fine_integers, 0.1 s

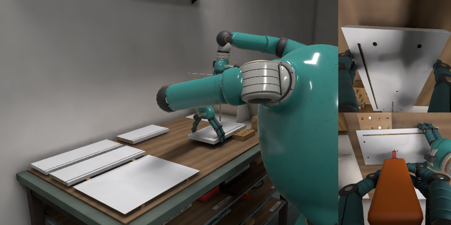R 486 -152 236, 8 1 -100, -13 99 0, 35, tips 0 -26 145, 12 27 146, -12 26 146. L 471 -47 47, 1 -18 -98, 99 10 -1, 126, tips 0 78 143, 12 -77 145, -12 -76 145. Base. Camera -387 979 480, 71 -66 -24, -68 -73 -3
48646,-15180,23649,-1985,30548,148,3530,0,-2612,14469,1151,2651,14650,-1152,2605,14638,47114,-4662,4719,20125,22327,-1882,12610,0,7778,14346,1152,-7728,14494,-1151,-7633,14513,0,0,0

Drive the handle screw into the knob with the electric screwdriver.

49547,-13979,22768,-1980,30493,167,2046,0,667,12932,1152,-244,13553,-1152,-192,13542,47086,-4644,4728,20144,22290,-1881,12275,0,6336,14831,1152,-6614,14917,-1151,-6672,14858,2,-12,-1
